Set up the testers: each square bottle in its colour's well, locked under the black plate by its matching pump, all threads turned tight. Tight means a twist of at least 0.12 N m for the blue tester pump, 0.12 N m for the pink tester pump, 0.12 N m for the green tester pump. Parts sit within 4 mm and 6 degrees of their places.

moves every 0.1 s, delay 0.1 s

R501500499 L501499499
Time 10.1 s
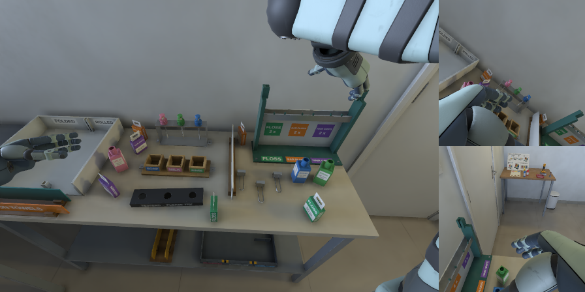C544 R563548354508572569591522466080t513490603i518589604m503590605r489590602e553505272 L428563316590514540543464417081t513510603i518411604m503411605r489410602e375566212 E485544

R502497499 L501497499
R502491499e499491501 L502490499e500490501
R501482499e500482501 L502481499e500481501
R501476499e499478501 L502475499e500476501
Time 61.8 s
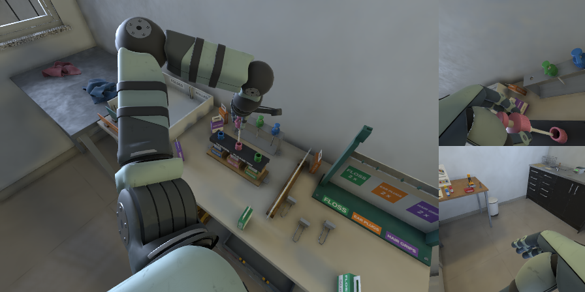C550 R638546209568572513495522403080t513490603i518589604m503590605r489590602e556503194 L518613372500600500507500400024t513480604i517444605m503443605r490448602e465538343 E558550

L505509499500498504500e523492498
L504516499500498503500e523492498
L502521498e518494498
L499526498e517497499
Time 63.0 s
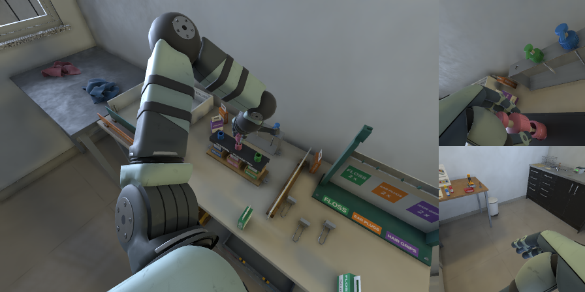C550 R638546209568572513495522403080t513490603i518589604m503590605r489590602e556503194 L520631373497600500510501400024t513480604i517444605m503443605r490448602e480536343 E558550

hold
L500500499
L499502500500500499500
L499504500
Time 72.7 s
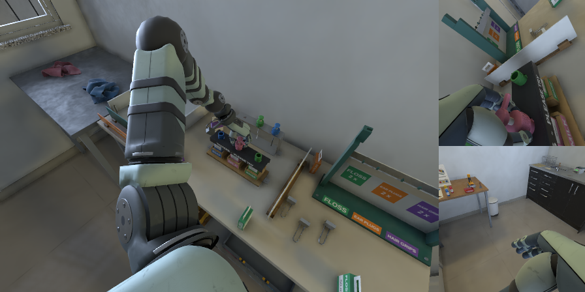C550 R638546208568572513495522403080t513490603i518589604m503590605r489590602e556503194 L519641373499600500407499538024t513479604i518442605m503443606r490448602e477542345 E558550

L499499498499558499500
L499499498499558500500
L499499498500558500500
L499499498500551500500t500487497i499508498m501504499
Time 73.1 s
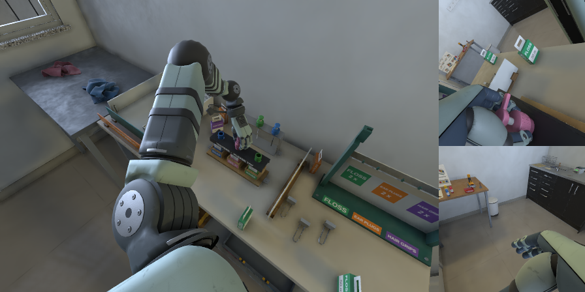C550 R638546208568572513495522403080t513490603i518589604m503590605r489590602e556503194 L518641373500600500469500595024t514479604i518442606m503443605r490448602e491553348 E558550

L499499498500528500500t500497500i500502500m500501500
Lt500501500i500499500m500499500
Lr500499500
L499499498500497500500i500499500m500499500r500498500
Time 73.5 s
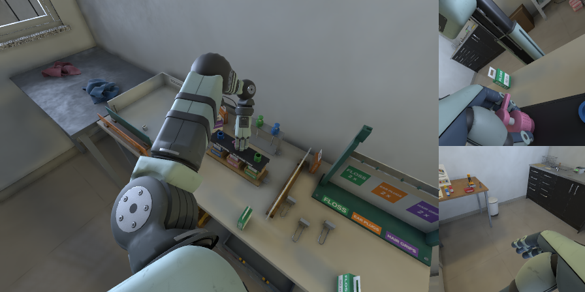C550 R638546208568572513495522403080t513490603i518589604m503590605r489590602e555503194 L518641373500600500504500600027t514481605i518441606m503442606r490448602e495556348 E558550

L500499498500490500500t500500499i500499500m500499500
L500499498500482500500t500503500i500496500m500496500r500496500
L500499498500472500500t499507500i500493500m500493500r500490500
L499499498500463500500t499510500i500491500m500490500r500489500
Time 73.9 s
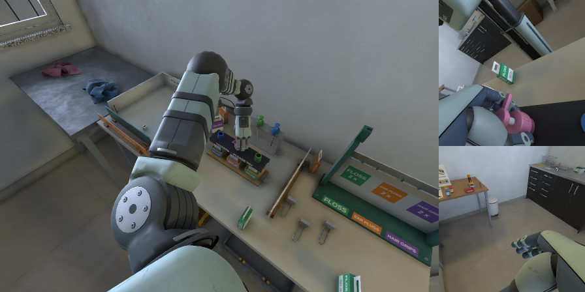C550 R638546208568572513495522403080t513490603i518589604m503590605r489590602e556503194 L518641373500600500485500599031t514483604i518439606m503440606r490445602e490553348 E558550

L498498498500452500500t499510500i500490500m500489500r500487500
L499498498500445501500t500507500m500492500r500488500
L499498498500442501500t500504500e467473491
L499499498501442500500
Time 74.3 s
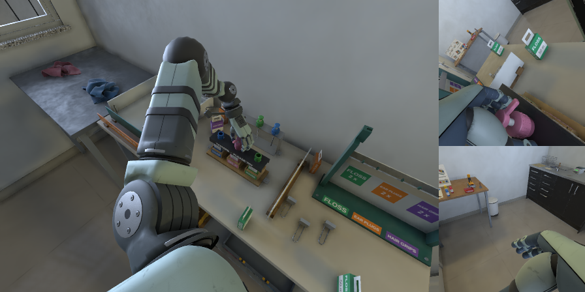C550 R638546208568572513495522403080t513490603i518589604m503590605r489590602e556503194 L518641373500600500430500571051t513493605i518429606m503429606r490431602e481546347 E558550

L500499498501442500500
L500499498501442501500
L500499498501442501500m501499500
L501499498501443500500
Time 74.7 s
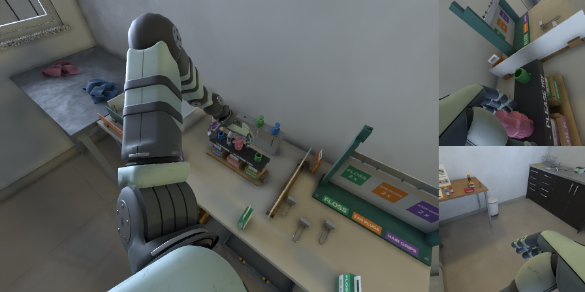C550 R638546208568572513495522403080t513490603i518589604m503590605r489590602e556503194 L518641372500600499400500492054t513494605i518427606m503427606r490427602e471535342 E558550

L501499498501447500500e512488493
L501499499501451500500
L501499500501454500500
L501499500500457500500
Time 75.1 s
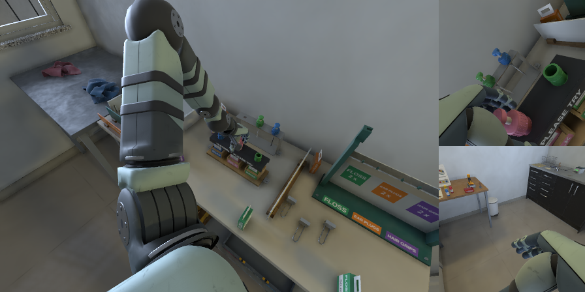C550 R638546209568572513495522403080t513490603i518589604m503590605r489590602e556503194 L519641372500600500442500418055t513495604i518427606m504427606r490427602e480528337 E558550

L501499499500457501500t500498500m500501500r500501500
L500499500500455501500t500495500i500503500m500505500r500505500
L499499502501454500500
L499499502501461500500t500495500m500505500r500505500
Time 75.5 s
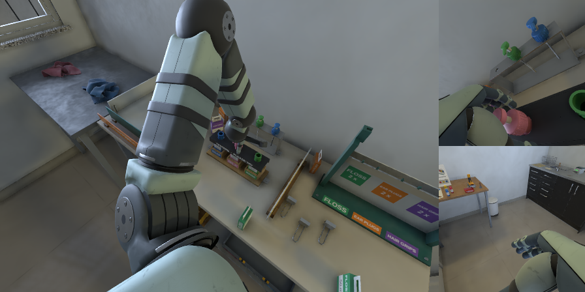C550 R638546209568572513495522403080t513490603i518589604m503590605r489590602e556503194 L519641373500600499502499400050t513492605i518429606m504429606r490429602e502529332 E558550

L499499500501479500500t500496500i500503500m500505500r500505500
Lt500496500i500504500m500505500r500505500
Lt500496500i500504500m500506500r500505500
L498499500500500500500t500496500i500505500m500506500r500505500
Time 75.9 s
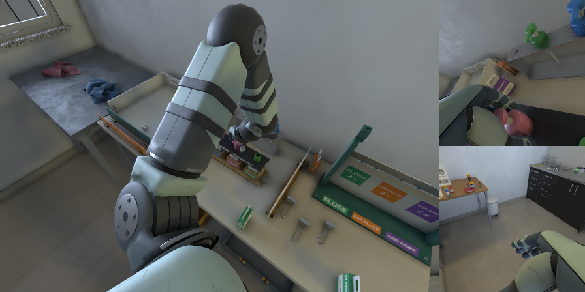C550 R638546208568572513495522403080t513490603i518589604m503590605r489590602e555503194 L519641373500600500529500404041t513487605i518433606m504435606r490435602e506530331 E558550

Lt500496500i500506500m500506500r500505500
Lt500496500i500506500m500506500r500505500
Lt500496500i500507500m500506500r500505500
Lt500496500i500507500m500500499r500505500
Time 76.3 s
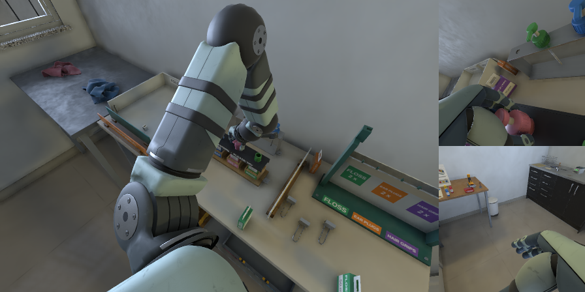C550 R638546209568572513495522403080t513490603i518589604m503590605r489590602e556503194 L519641373500600500529500404029t513483605i518439606m504442606r490441602e506530331 E558550

Lt500498500i500507499r500505500
Lt500497499i499503499m500503499r500506500
Lt500489498i499507498m500506499
Lt501485497i499508498m500506499
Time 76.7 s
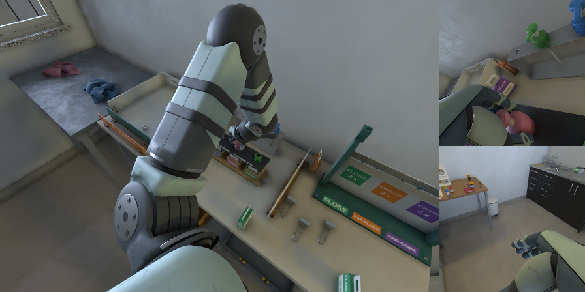C550 R638546209568572513495522403080t513490603i518589604m503590605r489590602e556503194 L519641373500600500529500404027t513482605i518443606m504443605r490448602e506530331 E558550

Lt501485497i500509498
Lt501485496i500510497m500505498
Lt501485496m500506498
hold
Lt501484496
Li499511497
hold
L500499499500507500500
L500499498500525500500
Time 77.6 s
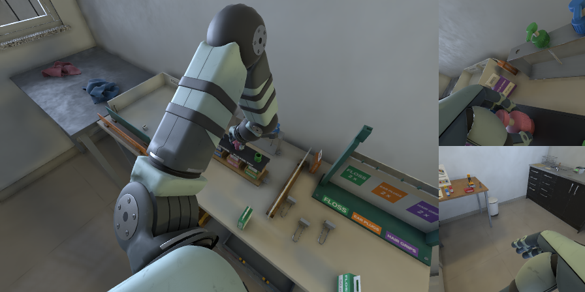C550 R638546208568572513495522403080t513490603i518589604m503590605r489590602e556503194 L519641373500600500528500404024t513480604i518443605m503444605r490450602e506530331 E558550

L500499498500540499500
L499500498500545499500t500483495m500507498e456494513
L498500498500544499500t501481495i500512497e458497510
L499499498500543500500t501480494i499513496
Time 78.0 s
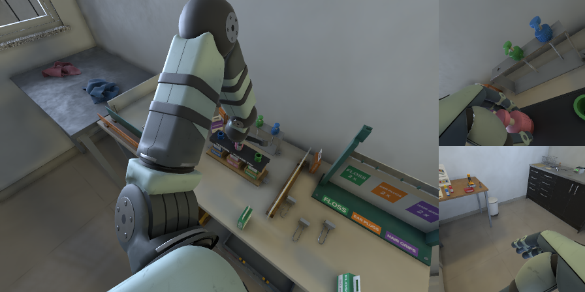C550 R638546208568572513495522403080t513490603i518589604m503590605r489590602e556503194 L519641373500600500480500402024t513480604i518443605m503444605r490450602e493528334 E558550

L500499498500544500500
L501499498500546500500m501508497
L500499498500550499500
L500499498500555499500
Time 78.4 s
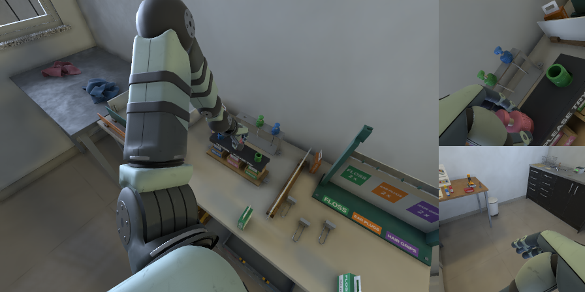C550 R638546209568572513495522403080t513490603i518589604m503590605r489590602e556503194 L519641373500600500420499440024t513480604i517443605m503444605r490450602e475531339 E558550

L500499499500559499500
L500499499500560500500e505523514
L500499498500559500500
L499499498500559499500
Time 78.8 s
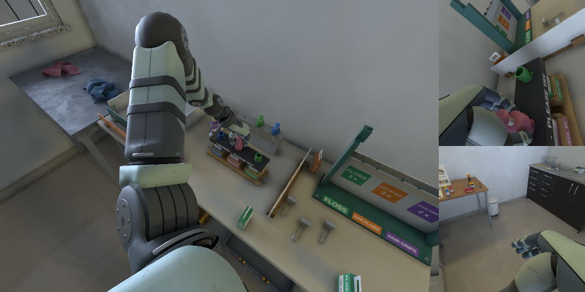C550 R638546209568572513495522403080t513490603i518589604m503590605r489590602e556503194 L519641373499600500402499522024t513480604i517443605m503444605r490450602e476540344 E558550

L499499498499559499500t500480494i500513496
L499499498499559500500
L499499498500559500500
L499499498500558500500
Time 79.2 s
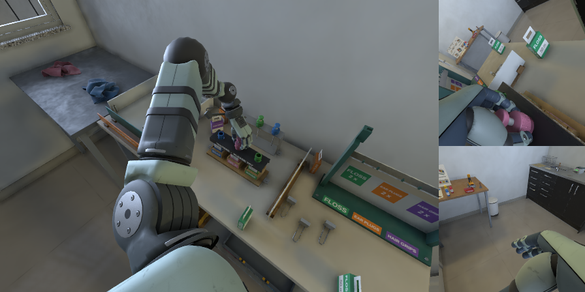C550 R638546208568572513495522403080t513490603i518589604m503590605r489590602e556503194 L519641373500600500445500584024t513480604i517443605m503444605r490450602e485550348 E558550

L499499498500544500500t499490498i500507499m500504499
L499499498500520500500t501500500i499500500m500501500
Lt500501500i500499500m500499500r500499500
L499499497
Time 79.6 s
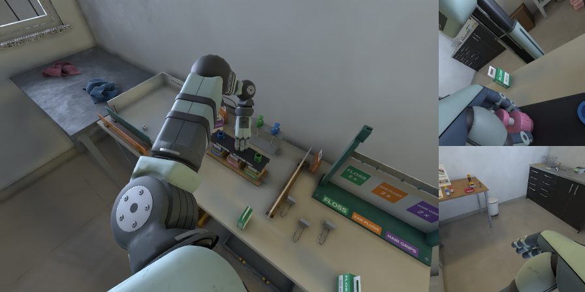C550 R638546208568572513495522403080t513490603i518589604m503590605r489590602e555503194 L518641373500600500504500600026t514482605i517442606m503444606r490450602e495557348 E558550

L499499497500498500500t499500500i500499500m500499500r500498500
L500499497500497500500t500501500i500499500m500499500r500498500
L500499497500494500500t500504500i500495500m500495500r500494500
L500498497500490500500t500507500i500492500m500491500r500490500
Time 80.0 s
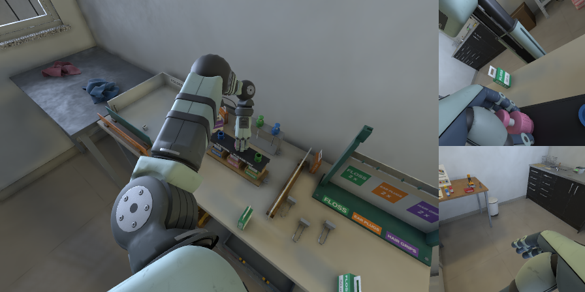C550 R638546208568572513495522403080t513490603i518589604m503590605r489590602e556503194 L518641372500600500501500600029t513483605i517441606m503442606r490447602e495556348 E558550

L499498498500486500500t499511499i500490500m500489500r500485500
L499499498500484500500t499510500i500490500m500489500r500487500
L500499498500482500500t500506500r500488500
L500499498500481501500t500502500
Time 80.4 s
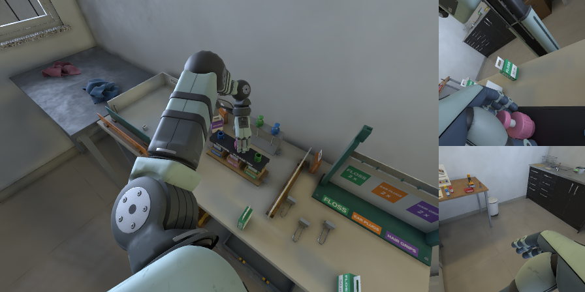C550 R638546208568572513495522403080t513490603i518589604m503590605r489590602e556503194 L519641372500600500480500598052t512494604i517429606m503430606r490432602e490554348 E558550

L500499498500472500500
L501499498501456500500e473478497
L501498498501445500500
L500498498500442501500
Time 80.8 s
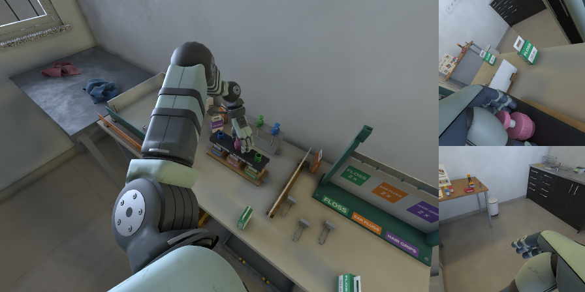C550 R638546208568572513495522403080t513490603i518589604m503590605r489590602e556503194 L519641372500600500433500574055t513495604i517427606m503427605r490427602e480545346 E558550

L500499499500442500500
L501499500501442500500
L502499501501442501500
L501499501501441501500
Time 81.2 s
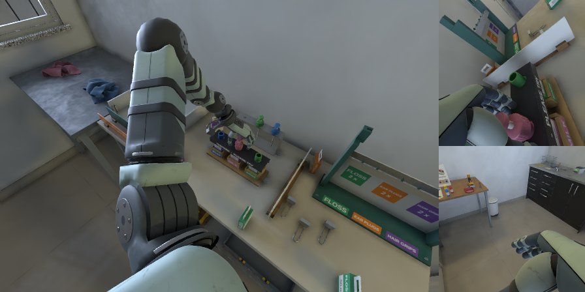C550 R638546208568572513495522403080t513490603i518589604m503590605r489590602e556503194 L519641372500600499400500497055t513495604i517427606m503427605r490427602e472535342 E558550

L500499500501443500500
L499499500501448500500
L499499501501451500500t500497500m501502500r500502500
L499499500501453500500t500494500i500503500m501505500r500505500
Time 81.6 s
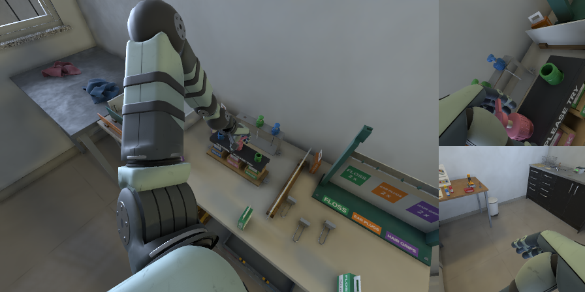C550 R638546209568572513495522403080t513490603i518589604m503590605r489590602e556503194 L519641373500600499433499425055t513495604i517427606m503427605r490427602e479529338 E558550

L499499500500455500500i500507500r500508500
L499499499500456501500t500495500i500510500m500505500r500505500
L499499499501454501500t500496500i500503500m500505500r500505500
L499499498501455500500t500496500i500503500m500505500r500504500
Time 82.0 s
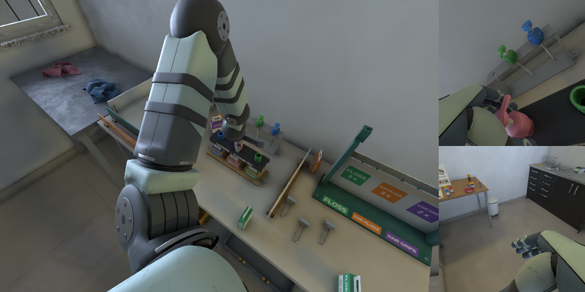C550 R638546209568572513495522403080t513490603i518589604m503590605r489590602e556503194 L519641373500600499493499400042t513489604i517435606m504433606r490433602e501529332 E558550

L499498499501469500500t500496500i500502500
Li500505499m500501499
L498499500t499500500i500502500m500501500
Lt500499500
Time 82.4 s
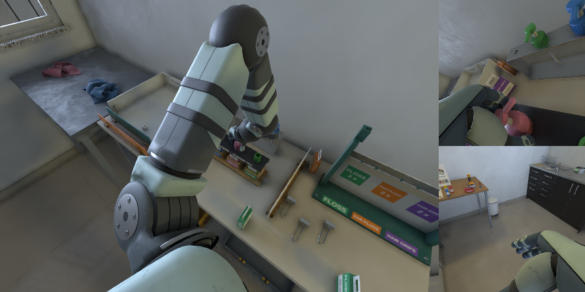C550 R638546208568572513495522403080t513490603i518589604m503590605r489590602e555503194 L519641373500600500529500404035t513485604i517438605m504437605r490437603e507530330 E558550

Li500499500
hold
L500500499
L499500499
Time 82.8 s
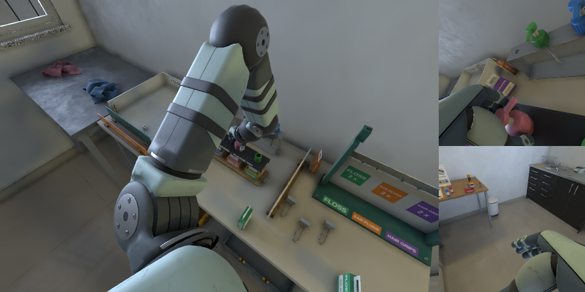C550 R638546209568572513495522403080t513490603i518589604m503590605r489590602e556503194 L519641373500600500529500404034t513484604i517438605m504438605r490437603e507531330 E558550

hold
hold
hold
hold
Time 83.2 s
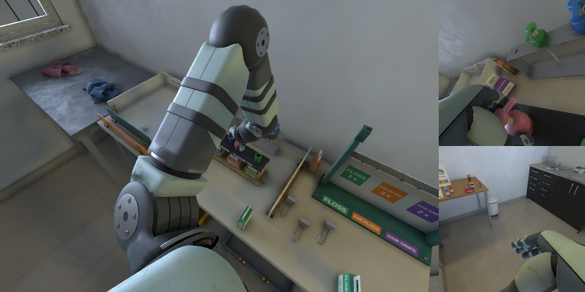C550 R638546209568572513495522403080t513490603i518589604m503590605r489590602e556503194 L519641373500600500529500404034t513484604i517437605m504438605r490437603e507531330 E558550

L500499500500501500500t500497500i500503500m500504500r500504500
L500499500500502500500t500495500i500505500m500505500r500506500
L499499500i500505500m500506500r500506500
Lt500496500i500505500m500506500r500506500
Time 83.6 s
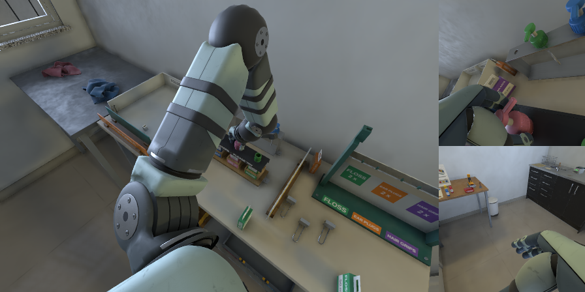C550 R638546209568572513495522403080t513490603i518589604m503590605r489590602e556503194 L519641373500600500527500404028t513481605i517440605m504441606r490441603e507531331 E558550

Lt500496499i500503499m500502499r500505500
L500500499500503500500t501485496i500507498m500503498
L500500499500521500500t502476492i500512496m500506497
L499500498500539499500t502475491i499513496m500507497
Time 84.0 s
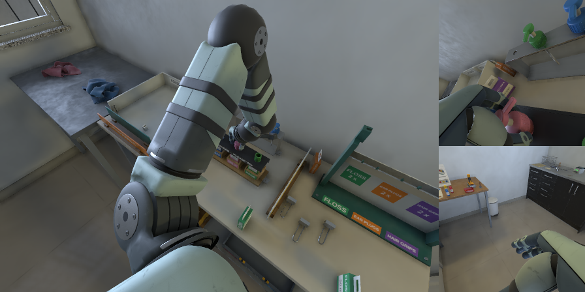C550 R638546209568572513495522403080t513490603i518589604m503590605r489590602e556503194 L519642373500600500522500402025t513480604i518442605m504442605r490447603e506531331 E558550

L499500498500545499500t502476492i499515496m500509497e459493512
L499500498500545499500r500501500e470494506
L499499499499545500500
L500499499500546500500t501477492e465506512
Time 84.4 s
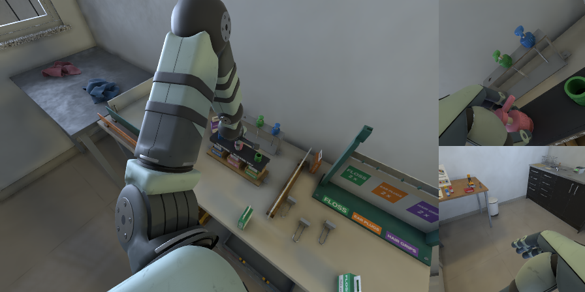C550 R638546209568572513495522403080t513490603i518589604m503590605r489590602e556503194 L519641373500600500458500409023t514478604i517442605m503442605r490447603e493527334 E558550

L501499499500547499500
L500499499500550499500
L500499498500553499500
L500499498500554499500e491520513
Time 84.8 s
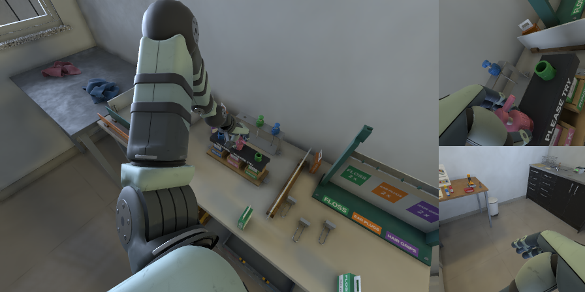C550 R638546209568572513495522403080t513490603i518589604m503590605r489590602e556503194 L519642373500600500405500467023t514478604i517442605m503443605r490448602e479533340 E558550

L500499499500553500500
L500499499500553500500t499477492
L500499498500553499500
L499499498500553499500
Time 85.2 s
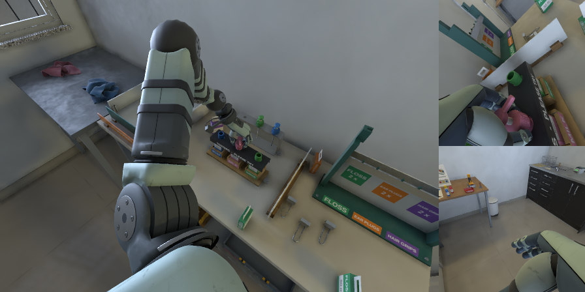C550 R638546208568572513495522403080t513490603i518589604m503590605r489590602e556503194 L519641373500600500410500544023t514478604i517442605m503443605r490448602e481542346 E558550

L498500498500552500500
L499500498500552500500
L499499498499544500500
L499499498499525500500t494477492i500516495m501506498
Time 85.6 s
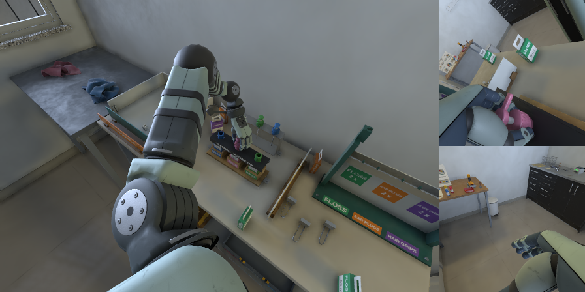C550 R638546208568572513495522403080t513490603i518589604m503590605r489590602e556503194 L518642373500600500463500593022t519478604i517442606m502444605r490448602e489554349 E558550

L499499498500508500500t491478492
hold
Lt488478492
hold
